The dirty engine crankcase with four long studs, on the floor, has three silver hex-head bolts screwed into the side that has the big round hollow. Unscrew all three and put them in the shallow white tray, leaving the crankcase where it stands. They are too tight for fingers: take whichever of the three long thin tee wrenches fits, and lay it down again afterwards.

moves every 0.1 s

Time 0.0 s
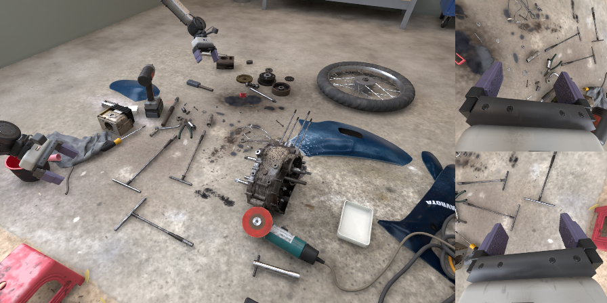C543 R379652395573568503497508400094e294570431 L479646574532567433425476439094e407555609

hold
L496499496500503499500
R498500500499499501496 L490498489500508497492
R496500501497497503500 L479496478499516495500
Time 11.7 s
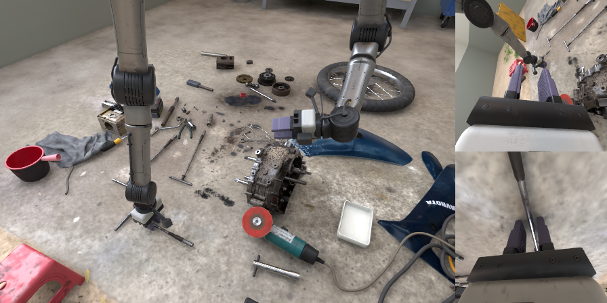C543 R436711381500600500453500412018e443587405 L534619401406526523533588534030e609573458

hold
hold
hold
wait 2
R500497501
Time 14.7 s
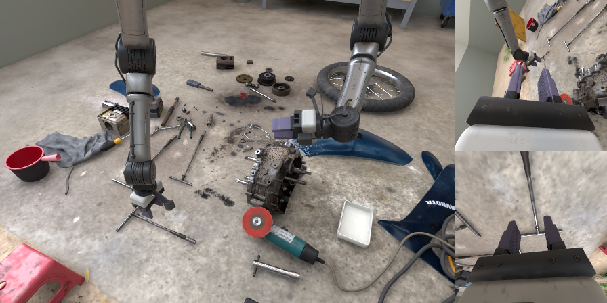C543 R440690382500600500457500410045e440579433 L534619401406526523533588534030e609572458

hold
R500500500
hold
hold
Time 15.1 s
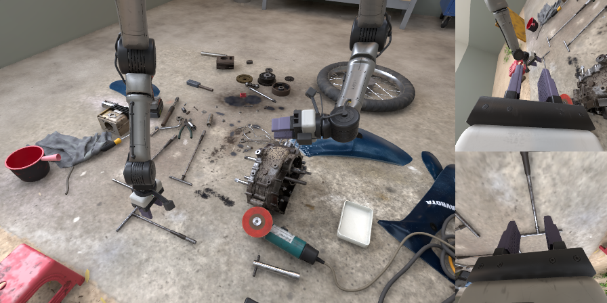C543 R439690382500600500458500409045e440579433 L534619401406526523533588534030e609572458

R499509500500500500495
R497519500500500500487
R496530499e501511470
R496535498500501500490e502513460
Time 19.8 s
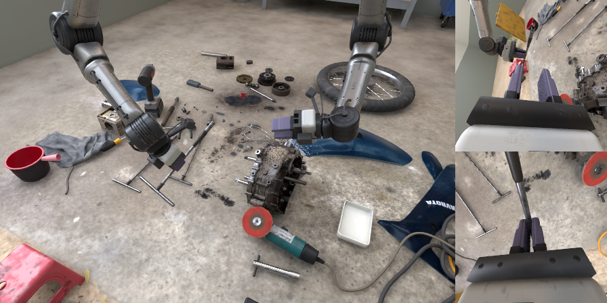C543 R467644392531590529577495436008e404563431 L534619401406526523533588534030e609572458

R519481508497475484500
R519482507497475484500
R518482507496475484500
R517482506496476483500
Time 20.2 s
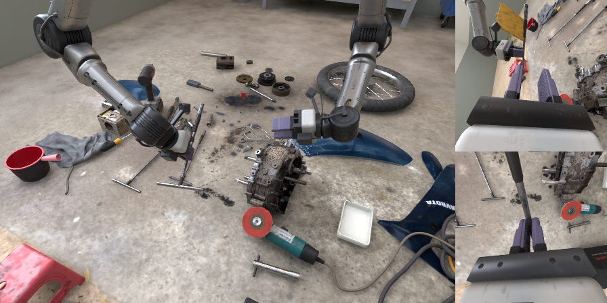C543 R475637396539584538591472469008e399562424 L534619401406526523533588534030e609572458

R518482507495476482500
R517482507494476482500
R517482507494477482500
R516483506494477481500
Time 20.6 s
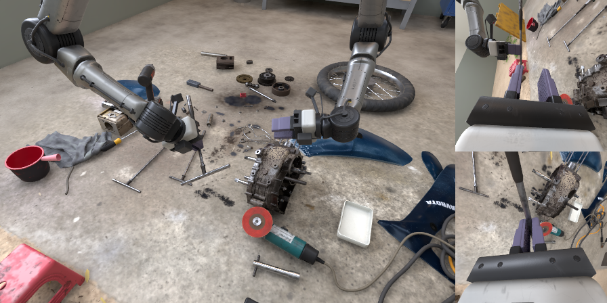C543 R482629399546576546585447504008e396562417 L534619401406526523533588534030e609572458

R516484506493477481500
R515484507492478481500
R515485507492479480500
R514485507493480480500
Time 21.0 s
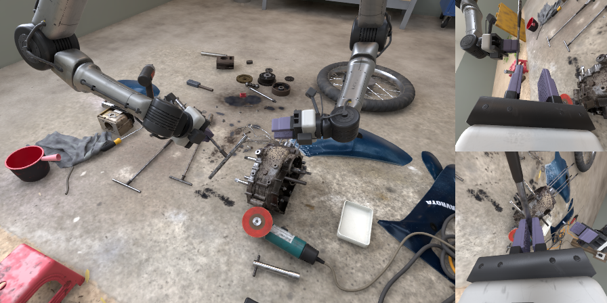C543 R489623402550568553560428536008e396563410 L534619401406526523533588534030e609572458

R513486507493480480500
R513486506492480479500
R513486506491481479500
R512487507491481479500
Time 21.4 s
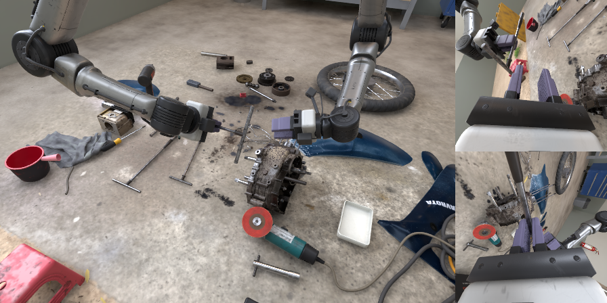C543 R494617404553560560523422558008e397565405 L534619401406526523533588534030e609572458

R511488507491482479500
R510489506492484480500
R508491504494488485500e504504497
R505494502496492490500
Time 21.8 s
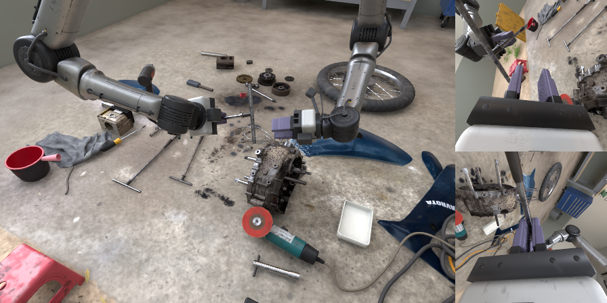C543 R498613407554553565490427568008e398566402 L534619401406526523533588534030e609572458

R502497501498496495500
hold
R500499500
hold
hold
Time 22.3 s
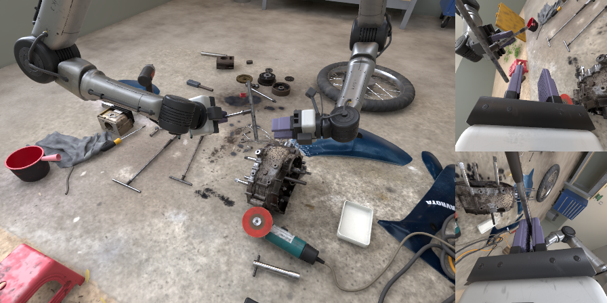C543 R498613407554552566486428568008e399567402 L534619401406526523533588534030e609572458

B503503498
B508510494
L501500498 B514518489
B520526484
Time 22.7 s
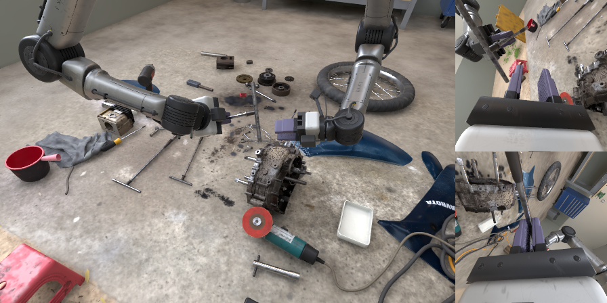C543 R502613405555552565488428568008e403567402 L538619398407526525533588533030e613573454

B525533480
B529539477
B532545474
B535551471
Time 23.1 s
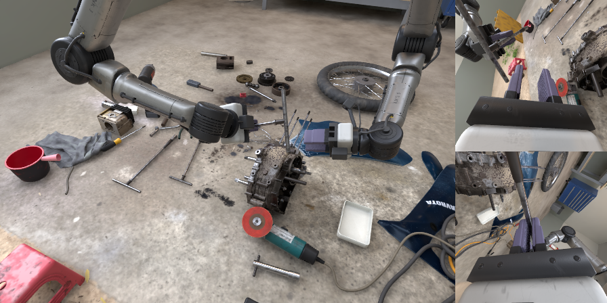C543 R522613396560552561493428569008e420567400 L557619386409526531536588530030e633573439

B536555469
B536558467
B536560466
B535562466
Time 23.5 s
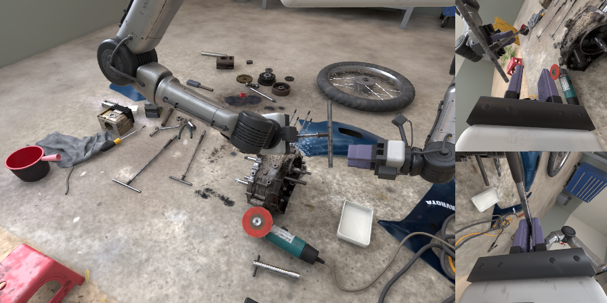C543 R544613386565552555499428570008e445567398 L578619373412526539538588527030e662573416

B532561467
B530560468
B527557470
B523553472
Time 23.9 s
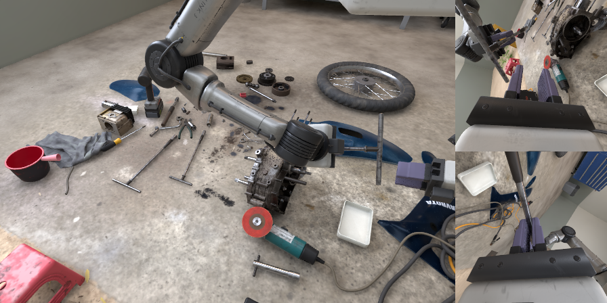C543 R572613373570552548506428569008e472567396 L605619357416526548541588523030e689573393

B520548475
B516542478
B512535482
B509526487
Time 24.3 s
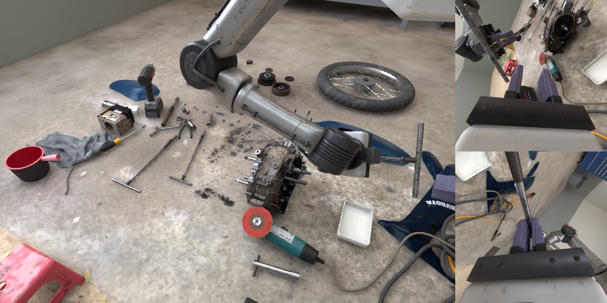C543 R588613366573552544510428569008e491567395 L620619348420526553542588521030e707573378

B507518491
B503509496
hold
hold
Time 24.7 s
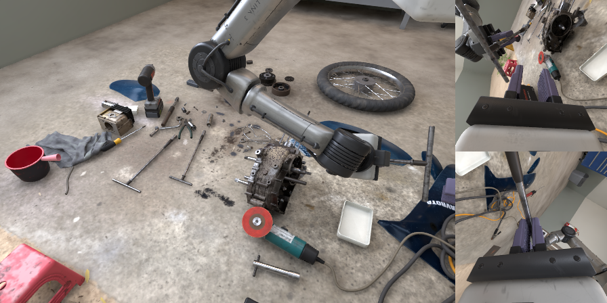C543 R591613364574552543511428569008e496567395 L622619346420526554542588520030e712573374

hold
hold
hold
hold
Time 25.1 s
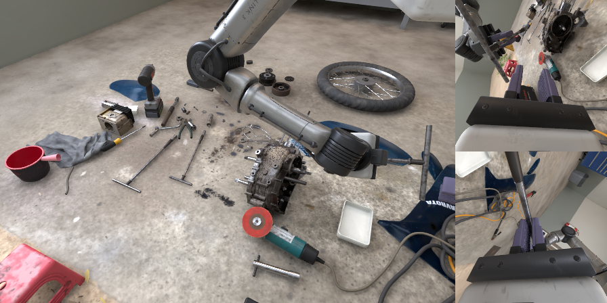C543 R591613365574552543511428569008e495567395 L622619346420526554542588520030e711573374

hold
hold
R498503501499501501500 L498503501506498496500
R499507500498501501500 L499507501513496491500
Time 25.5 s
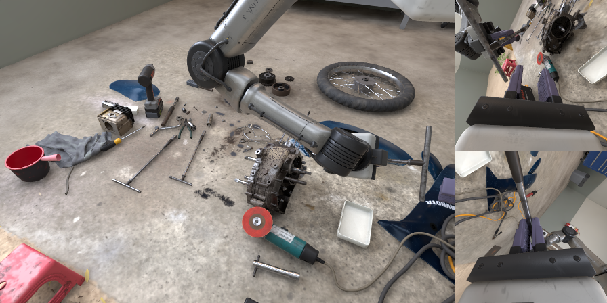C543 R590613365574553542512429569008e495567395 L622619346420526554544587523030e711573374

R500514500497502502500 L499512501523494485500
R500520500496503504500 L499517501531491479500
R499526501494504506500 L498520502537489475500
R497530502492505506500 L497521502539488474500e488507498
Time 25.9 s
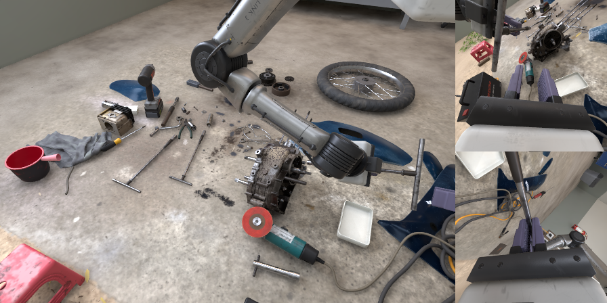C543 R590623365572561534520435574008e497567397 L621627347421525555560546565030e709575372

R497532502492505506500 L497521502539488473500e487507499
R497533501492506507500 L497521502539488472500e488506498
R498533501492506507500 L498521502539488473500e489506497
R498533501492505507500 L498521501539487473500e489506497
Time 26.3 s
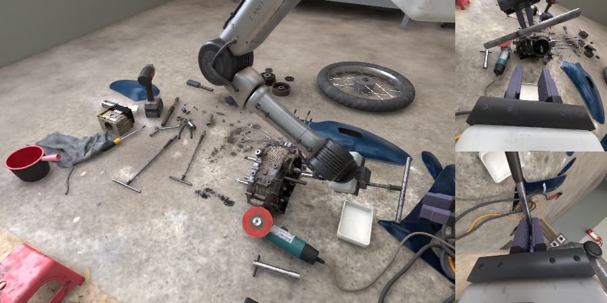C543 R589638365567571521532447578008e501568402 L620636348421525556552478583030e703578371

R498532501492505507500 L498521502539488472500e489506496
R498531501492505507500 L497521502539488472500e488506496
R496529502493505506500 L498521502539488472500e488506495
R495526503494505505500 L497521502539487472500e487506495
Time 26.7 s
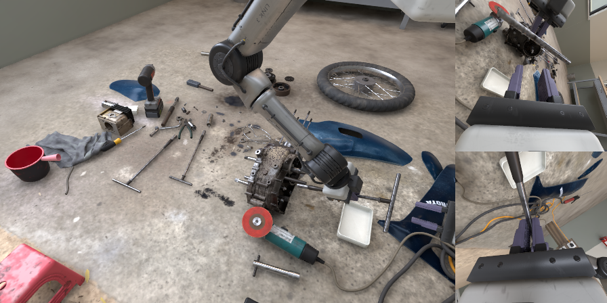C543 R588651366562578508542459581008e507570406 L619645349421525556517421559030e698580369

R493521503495504504500 L497521502539487472500e487505494
R493515504496502503500 L497521501539487473500e486506493
R492508505498501502500 L498520501538488474500e487506493
R492504504 L498519501535489475500e488505493
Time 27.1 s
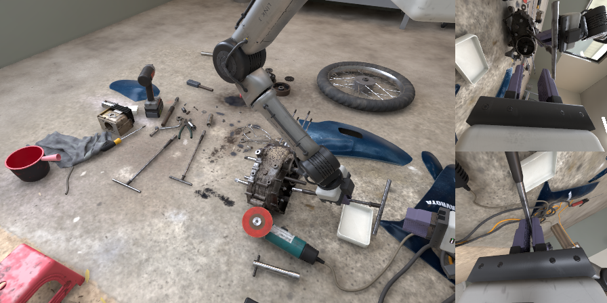C543 R585657368559581503546464581008e509570408 L618654349421524556475403506030e692583367

R494501503 L498514501526492481500e490504494
R496500502 L499509500517495487500
R499500501 L500504500508497493500
L500501500503499498500
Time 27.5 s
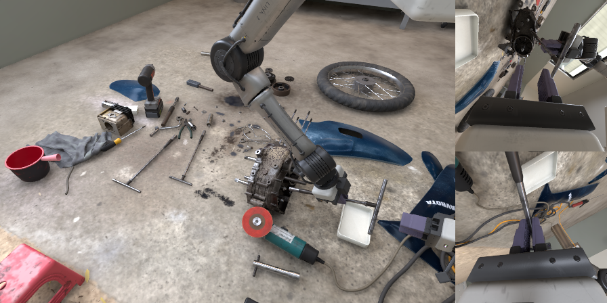C543 R584657369558581503546464581008e508569408 L617657349421525556459410483030e689584365

hold
L500500500
R499499500
R496501501
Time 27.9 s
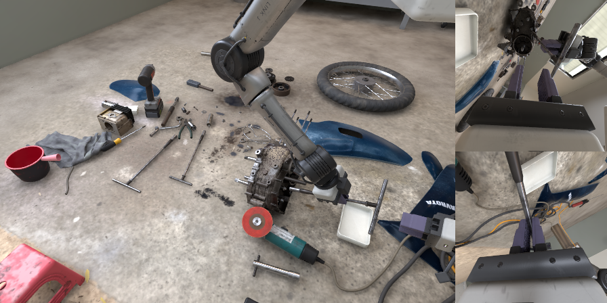C543 R584657369559581503546464581008e508569408 L618657350421525556460410483030e689584365

R493502502
R492503502 L499501501
R493502502
R494501502 L498501501
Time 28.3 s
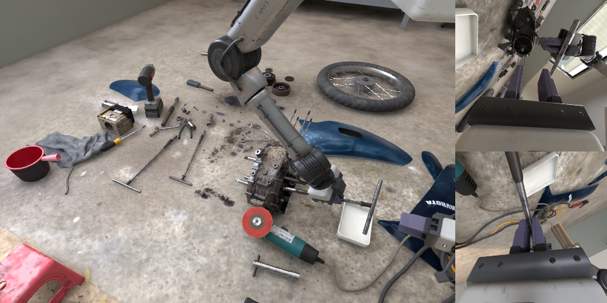C543 R581659370559581503546464581008e506568408 L617657350421525556460410483030e689584365

R496501502 L498500500
L498500501
R500501501 L498501501
L497501502
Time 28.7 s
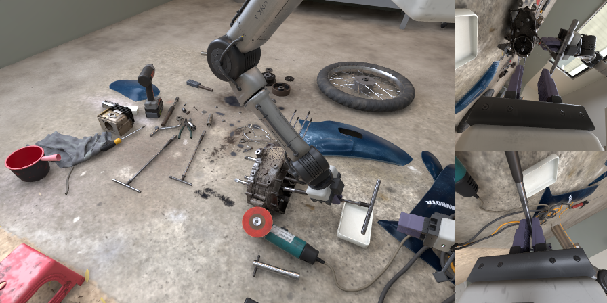C543 R581659370559581503546464581008e505568408 L617658350421525556460410483030e688584365

R499501501 L496501502
R499501501 L495501502
R499502501 L495502502
R500501501 L496501502
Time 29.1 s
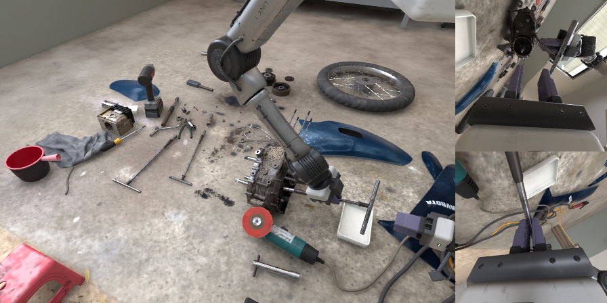C543 R580660370558581503546464581008e506568407 L615658351421525556460410483030e687584365

R501502501500500500500 L497501502
R503505501501499502500 L497501502
R504508502503498505500 L497502502
R505510502504497507500 L497501502
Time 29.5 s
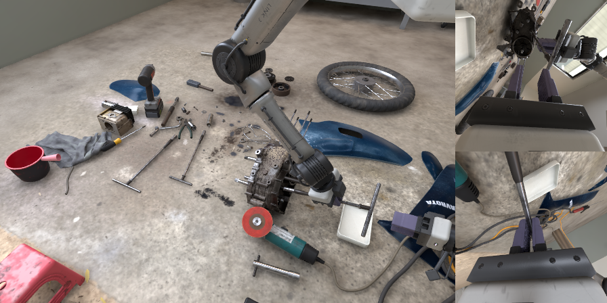C543 R582662370555583506546464581008e509570407 L614658351421525556460410483030e686585365

R506511502504496508500 L497501502
R505511502504497508500 L497501502
R504510502504497507500 L497501501
R503508502503497505500
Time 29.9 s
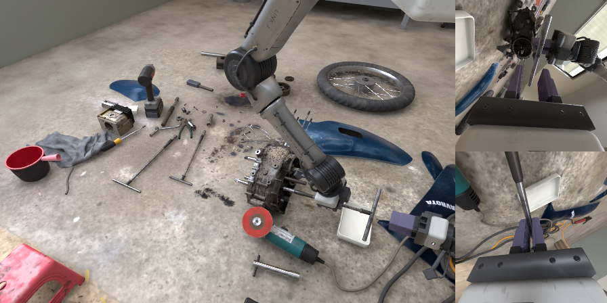C543 R584667372544589515546464581008e516574406 L612659352421525556460410483030e685585365

R502506502502498504500 L498500500
R501503501501499503500
L499500501
hold
hold
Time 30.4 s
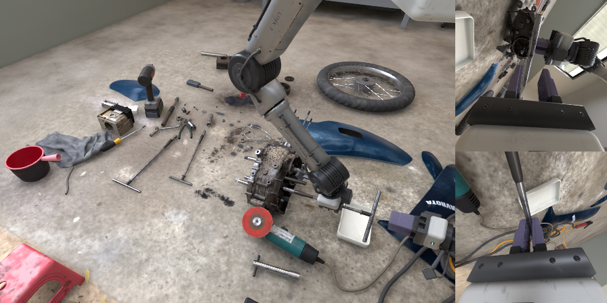C543 R585669372540590516546465581008e518575406 L612659352421525556460410483030e685585365

R499499500501500500500
hold
hold
R500499500 L493502505
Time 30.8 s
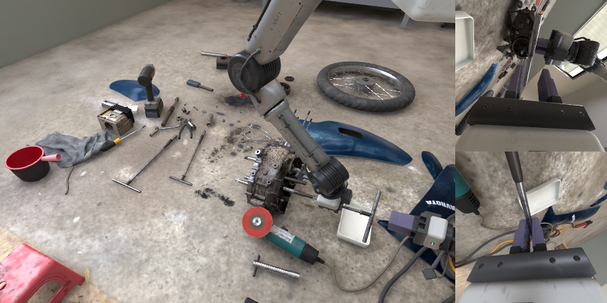C543 R585669372541590517546464581008e518575405 L612659352421525556460410483030e685585365

L486505510
L478507514
L476507515
L480506514
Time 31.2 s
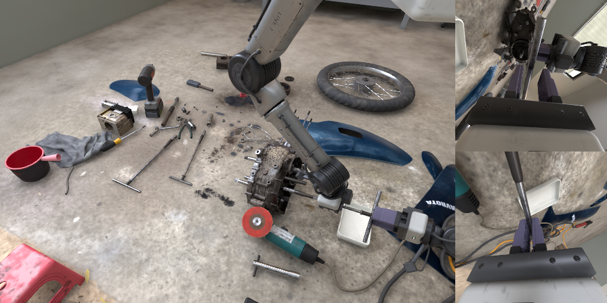C543 R585669372541590517546464581008e518575405 L603662358421525556460410483030e679586366

L487504510500500499470
L494502504
L499501501
hold
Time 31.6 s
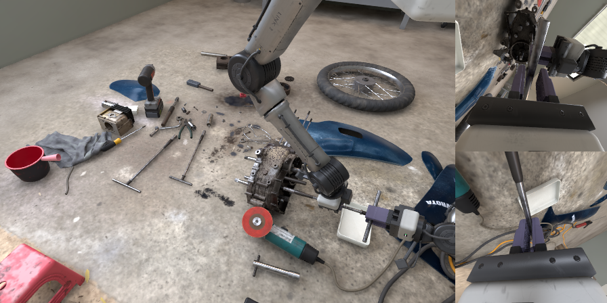C543 R585669372541590517546464581008e518575405 L601663360421525556459410483019e676586366

hold
hold
hold
hold
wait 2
